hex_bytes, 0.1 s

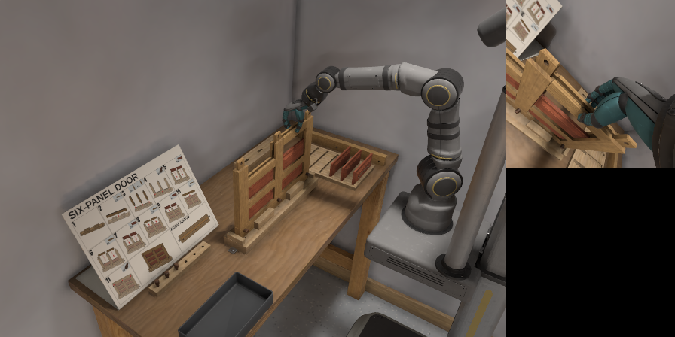R 128 693 1250, 1 100 -1, -82 1 57, 17, tips 13 24 105, 18 54 106, 3 54 106. Base. Camera 979, 0 56 83, 100 0 0

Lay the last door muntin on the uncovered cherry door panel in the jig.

7FC80888D800800800F84800800800800800800800800800800800800
